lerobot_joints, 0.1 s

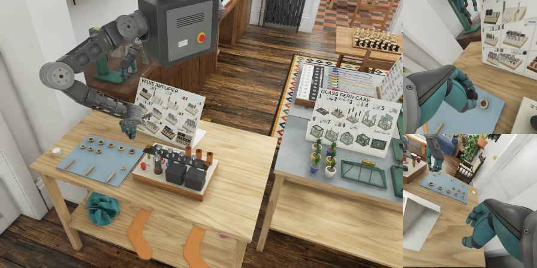R joints 44 22 -73 98 68 -62 -36, 378 76 1054, 0 -1 -100, -17 99 -1, 34, tips 15 22 125, 24 72 126, 7 71 126, -10 40 66. L joints -33 79 -76 128 -66 -65 124, 22 295 953, -1 -1 -100, -100 5 1, 19, tips 15 -30 124, 25 -64 125, 6 -63 125, -10 -42 57. Torso joints 601. Base. Camera -1074 827 1936, 57 -53 -63, -66 -75 3
{"right_j1.pos": 43.5, "right_j2.pos": 21.9, "right_j3.pos": -72.7, "right_j4.pos": 98.4, "right_j5.pos": 68.3, "right_j6.pos": -61.8, "right_j7.pos": -36.0, "right_grip.pos": 35, "right_thumb_x.pos": 14.7, "right_thumb_y.pos": 22.5, "right_thumb_z.pos": 124.5, "right_index_x.pos": 23.9, "right_index_y.pos": 71.6, "right_index_z.pos": 125.8, "right_middle_x.pos": 6.5, "right_middle_y.pos": 71.4, "right_middle_z.pos": 125.6, "right_ring_x.pos": -9.8, "right_ring_y.pos": 40.1, "right_ring_z.pos": 65.5, "left_j1.pos": -33.3, "left_j2.pos": 78.7, "left_j3.pos": -76.2, "left_j4.pos": 127.8, "left_j5.pos": -66.1, "left_j6.pos": -65.0, "left_j7.pos": 123.7, "left_grip.pos": 19, "left_thumb_x.pos": 15.1, "left_thumb_y.pos": -30.3, "left_thumb_z.pos": 123.9, "left_index_x.pos": 24.7, "left_index_y.pos": -64.2, "left_index_z.pos": 125.3, "left_middle_x.pos": 5.8, "left_middle_y.pos": -63.4, "left_middle_z.pos": 124.7, "left_ring_x.pos": -10.5, "left_ring_y.pos": -42.3, "left_ring_z.pos": 56.5, "t1.pos": 600.9, "forward.pos": 0.0, "left.pos": 0.0, "turn_left.pos": 0.0}

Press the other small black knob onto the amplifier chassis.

{"right_j1.pos": 43.5, "right_j2.pos": 22.0, "right_j3.pos": -72.7, "right_j4.pos": 98.5, "right_j5.pos": 68.2, "right_j6.pos": -61.8, "right_j7.pos": -35.9, "right_grip.pos": 35, "right_thumb_x.pos": 14.3, "right_thumb_y.pos": 21.9, "right_thumb_z.pos": 124.5, "right_index_x.pos": 23.8, "right_index_y.pos": 71.8, "right_index_z.pos": 125.7, "right_middle_x.pos": 6.6, "right_middle_y.pos": 71.5, "right_middle_z.pos": 125.6, "right_ring_x.pos": -9.8, "right_ring_y.pos": 40.5, "right_ring_z.pos": 65.5, "left_j1.pos": -37.5, "left_j2.pos": 74.0, "left_j3.pos": -80.3, "left_j4.pos": 127.3, "left_j5.pos": -74.1, "left_j6.pos": -68.2, "left_j7.pos": 118.4, "left_grip.pos": 4, "left_thumb_x.pos": 17.5, "left_thumb_y.pos": -52.9, "left_thumb_z.pos": 115.7, "left_index_x.pos": 22.5, "left_index_y.pos": -52.1, "left_index_z.pos": 121.3, "left_middle_x.pos": 6.0, "left_middle_y.pos": -52.8, "left_middle_z.pos": 120.4, "left_ring_x.pos": -10.4, "left_ring_y.pos": -42.3, "left_ring_z.pos": 56.4, "t1.pos": 600.9, "forward.pos": 0.0, "left.pos": 0.0, "turn_left.pos": 0.0}
